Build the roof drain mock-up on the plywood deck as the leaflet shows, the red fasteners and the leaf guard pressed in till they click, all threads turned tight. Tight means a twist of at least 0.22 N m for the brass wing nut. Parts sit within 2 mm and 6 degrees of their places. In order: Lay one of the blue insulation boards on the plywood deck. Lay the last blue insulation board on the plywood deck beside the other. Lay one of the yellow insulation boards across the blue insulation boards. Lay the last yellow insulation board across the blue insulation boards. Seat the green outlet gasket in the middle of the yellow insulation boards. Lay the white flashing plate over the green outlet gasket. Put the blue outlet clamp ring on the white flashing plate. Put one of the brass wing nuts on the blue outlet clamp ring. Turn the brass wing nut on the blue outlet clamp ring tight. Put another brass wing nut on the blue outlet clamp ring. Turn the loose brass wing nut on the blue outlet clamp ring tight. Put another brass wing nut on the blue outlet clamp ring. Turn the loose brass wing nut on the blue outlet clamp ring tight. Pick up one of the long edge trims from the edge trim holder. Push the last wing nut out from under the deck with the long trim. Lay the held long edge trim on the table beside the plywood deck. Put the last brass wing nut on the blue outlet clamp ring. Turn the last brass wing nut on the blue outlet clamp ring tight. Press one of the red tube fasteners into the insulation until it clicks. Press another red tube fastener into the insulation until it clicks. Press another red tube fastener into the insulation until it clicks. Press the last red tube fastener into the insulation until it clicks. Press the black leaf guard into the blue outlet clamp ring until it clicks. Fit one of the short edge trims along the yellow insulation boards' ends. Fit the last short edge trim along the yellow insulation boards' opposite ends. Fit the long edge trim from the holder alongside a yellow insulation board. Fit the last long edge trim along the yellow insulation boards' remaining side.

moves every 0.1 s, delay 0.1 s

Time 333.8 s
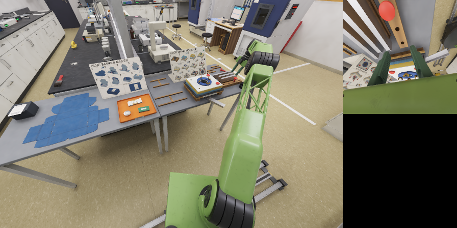C549 R655644505477597497532505405049e620580403 E505549

R525515514503496482500
R509515506502498489500
R503508501501499494500
hold
hold
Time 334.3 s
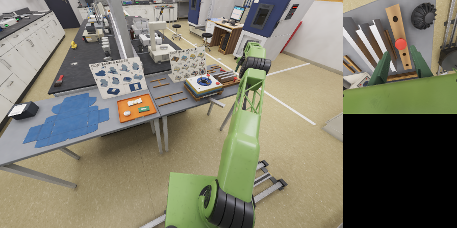C549 R664649510500600500537500407049e617580405 E505549

hold
hold
hold
hold
R500511499
R500521499
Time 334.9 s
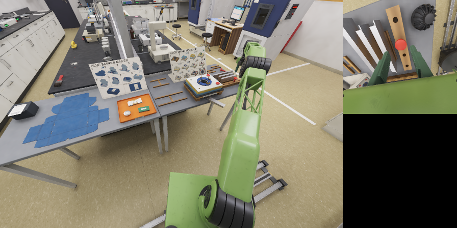C549 R664649510500600500537500407049e617579405 E505549

R500525499
R499523499
R500518499
R500514500
R500507500
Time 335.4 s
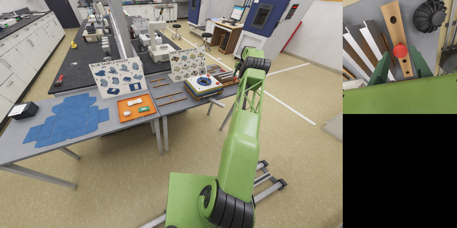C549 R664661509500600500537500407049e617581405 E505549

hold
hold
R500500500500500500474
hold
hold
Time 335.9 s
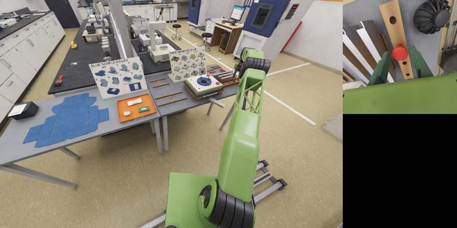C549 R664662510500600500537500407041e617581405 E505549

hold
hold
hold
hold
hold
R500488500
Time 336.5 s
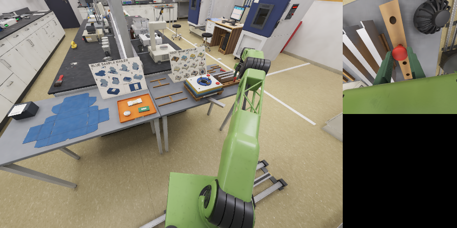C549 R664662510500600500537500407034e617581405 E505549

R500474500
R500462500
R499458499
R495449496
R490444492
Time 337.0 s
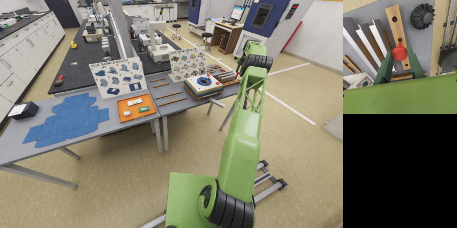C549 R663642509500600500537500407034e616574403 E505549

R482460486
R476483481
R473492478
R471493475
R465496470
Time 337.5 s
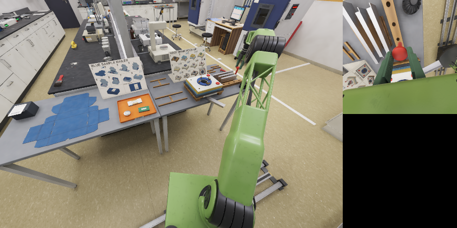C549 R652630500500600500537500407034e609553396 E505549

R459498466
R453499462
R449500459
R446499456
R446499457
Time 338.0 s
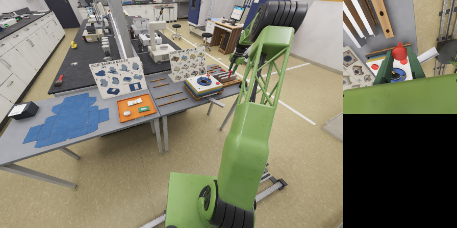C549 R625630478501600500537500407034e591519377 E505549

R444499461
R440499467
R436499475
R433499482
R432500487
